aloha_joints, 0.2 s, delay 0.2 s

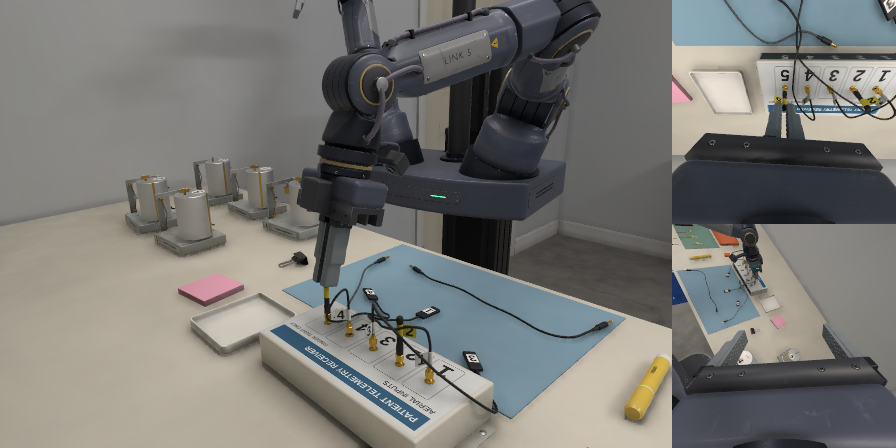R joints -19 -24 -7 107 1 52 121, 388 -205 470, 68 43 -59, 71 -58 40, 110. L joints 13 63 35 55 -55 62 8, 692 192 106, 25 -6 -97, 25 97 0, 6. Torso joints 522. Camera 1085 553 346, -72 -62 -32, -65 76 -4
[0.236, 1.098, 0.613, 0.957, -0.960, 1.088, 0.145, 0.06, -0.339, -0.414, -0.130, 1.863, 0.018, 0.902, 2.106, 1.00, 0.522]

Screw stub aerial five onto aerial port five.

[0.282, 1.217, 0.798, 0.719, -0.892, 1.310, -0.875, 0.13, -0.338, -0.415, -0.128, 1.862, 0.017, 0.905, 2.109, 1.00, 0.521]
